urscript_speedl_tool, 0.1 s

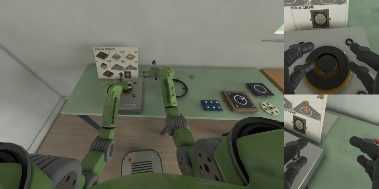R 58 550 633, -36 58 73, 90 0 44, 67, tips 18 -46 147, 18 37 147, -18 53 147, -18 -53 146. L -134 581 537, 12 61 78, 99 0 -15, 57, tips 18 37 147, 18 -36 146, -18 -38 147, -18 37 147. Base. Camera 721, 0 81 58, 100 0 0

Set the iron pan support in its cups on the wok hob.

speedl(in_tool([0.000, 0.000, 0.000, 0.00, 0.00, 0.00]), a=5) # right
rq_move(144) # right
set_thumb([0.000, 0.015, 0.000]) # right
set_index([0.000, -0.031, 0.000]) # right
set_middle([0.000, -0.031, 0.000]) # right
set_ring([0.000, 0.032, 0.000]) # right
speedl(in_tool([-0.018, 0.066, -0.112, 0.45, -0.27, -0.36]), a=5) # left
rq_move(139) # left
set_thumb([0.000, 0.000, 0.000]) # left
set_index([0.000, 0.000, 0.000]) # left
set_middle([0.000, 0.000, 0.000]) # left
set_ring([0.000, 0.000, 0.000]) # left
set_base([0.000, 0.000, 0.00])
